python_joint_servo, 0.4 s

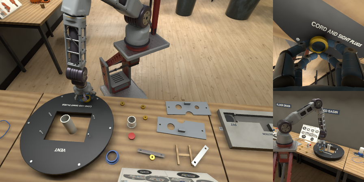R joints 67 49 114 -27 27 57, 314 -442 97, -24 4 -97, -15 -99 0, 41, tips 19 -28 146, 18 29 147, -18 11 142, -18 -10 142. Torso joints 564. Base. Camera 968 -509 836, -55 36 -75, 52 85 3
arm.servo_j([1.167, 0.862, 1.995, -0.470, 0.464, 0.999])
arm.gripper.move(0.041)
arm.move_thumb(0.019, -0.028, 0.146)
arm.move_index(0.018, 0.029, 0.147)
arm.move_middle(-0.018, 0.011, 0.142)
arm.move_ring(-0.018, -0.010, 0.142)
torso.move(0.564)
base.move(0.000, 0.000, 0.000)

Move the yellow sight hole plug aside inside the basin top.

arm.servo_j([1.166, 0.872, 1.996, -0.486, 0.454, 1.026])
arm.gripper.move(0.026)
arm.move_thumb(0.019, -0.013, 0.142)
arm.move_index(0.018, 0.007, 0.141)
arm.move_middle(-0.018, 0.014, 0.143)
arm.move_ring(-0.018, -0.011, 0.143)
